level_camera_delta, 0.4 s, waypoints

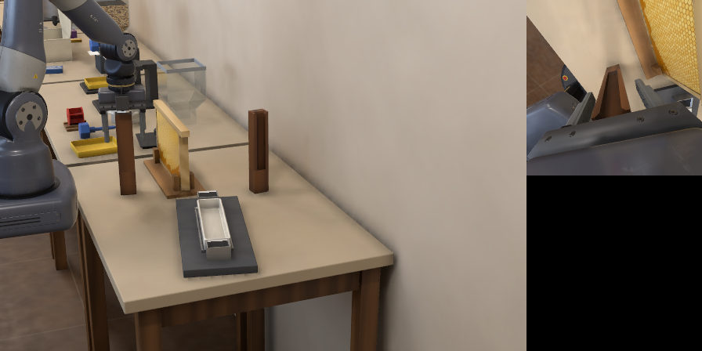R -344 627 1953, 0 100 0, 99 0 16, 76. Base. Camera 777, 0 35 94, 100 1 0

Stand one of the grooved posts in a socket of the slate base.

R500509500500500500500 B500500500
